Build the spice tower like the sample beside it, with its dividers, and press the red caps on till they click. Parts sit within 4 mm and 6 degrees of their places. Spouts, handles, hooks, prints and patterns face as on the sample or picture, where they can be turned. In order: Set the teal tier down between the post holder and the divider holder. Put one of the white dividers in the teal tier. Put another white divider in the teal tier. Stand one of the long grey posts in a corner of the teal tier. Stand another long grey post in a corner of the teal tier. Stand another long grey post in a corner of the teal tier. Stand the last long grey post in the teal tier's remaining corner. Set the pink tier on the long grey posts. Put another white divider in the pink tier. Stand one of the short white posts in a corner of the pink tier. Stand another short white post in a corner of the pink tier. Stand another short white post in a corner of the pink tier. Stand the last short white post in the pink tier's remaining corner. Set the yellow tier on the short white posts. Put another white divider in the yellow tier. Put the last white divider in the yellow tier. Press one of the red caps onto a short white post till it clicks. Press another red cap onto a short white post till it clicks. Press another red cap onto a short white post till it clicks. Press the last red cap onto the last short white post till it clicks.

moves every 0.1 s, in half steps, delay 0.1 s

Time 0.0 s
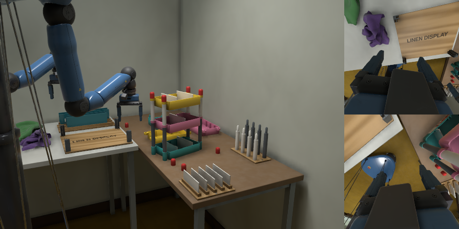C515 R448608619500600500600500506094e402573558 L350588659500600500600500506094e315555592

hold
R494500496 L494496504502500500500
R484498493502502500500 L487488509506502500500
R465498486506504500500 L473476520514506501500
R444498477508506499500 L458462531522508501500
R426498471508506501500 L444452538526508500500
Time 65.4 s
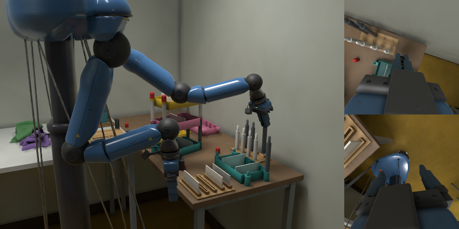C515 R502636489507600500499500400094e420596490 L607606585536591523553500415010e509568584

L447486419498508502500
L445488419498508502500
L447488417500508502500
L449490415500508502500
L452492413500508500500
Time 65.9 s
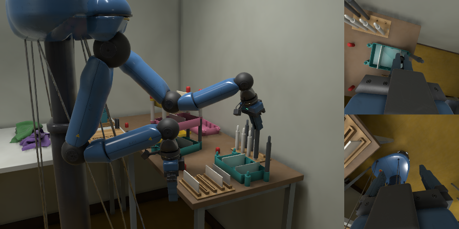C515 R502636489507600500499500400094e420596490 L592602561537591519546501411010e499576575

L454494413500506500500
L459498420500506502500
L468500432498506502500
L479508457498504500500
L489514481
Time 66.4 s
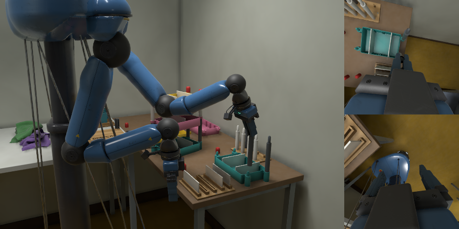C515 R502636489507600500499500400094e420596490 L582602542537591517541500409010e494578567

L496512494
hold
hold
hold
L498506498500502500500
L498514498
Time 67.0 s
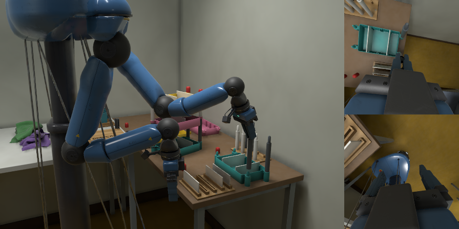C515 R502636489507600500499500400094e420596490 L581604541537591516540500408010e493578567

L498518498
L498518500
L500520500
L500524500
L500528500
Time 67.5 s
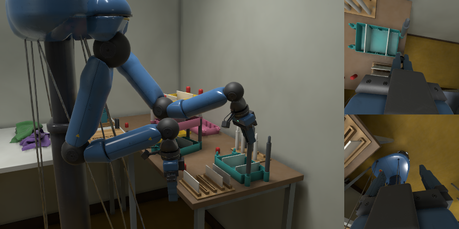C515 R502636489507600500499500400094e420596490 L581609541538591517540500408010e492579567

L500536500
L500538500
L502536502
L500532502
L500530502
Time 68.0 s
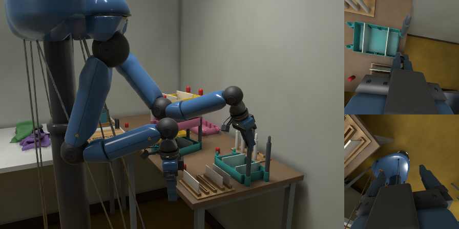C515 R501636489507600500499500400094e420596490 L581612541539591517540500408010e491580568

L500518502
L502506500
L500502500
hold
L498502500
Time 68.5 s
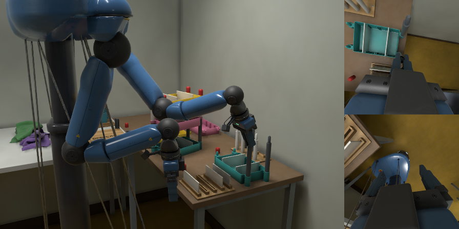C515 R502636489507600500499500400094e420596490 L581612541538591517540500408010e491580567

hold
L500502500500500502524
L500502500
hold
hold
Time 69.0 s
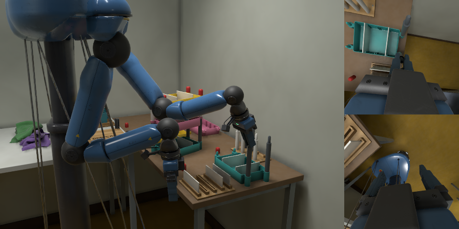C515 R502636489507600500499500400094e420596490 L581612541537591517540501408027e491580567

hold
hold
L500496500
L500486500
L502472502
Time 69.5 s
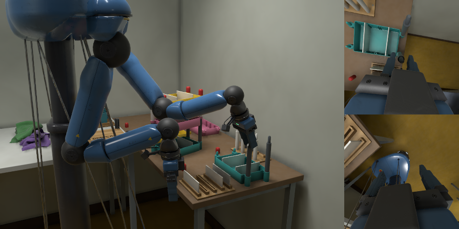C515 R502636489507600500499500400094e420596490 L581610541537591517540501408034e492580567

L511462509500498498500
L523458521500496498500
L545470543500490498500
L558488566502484498500
L555496583502482498500
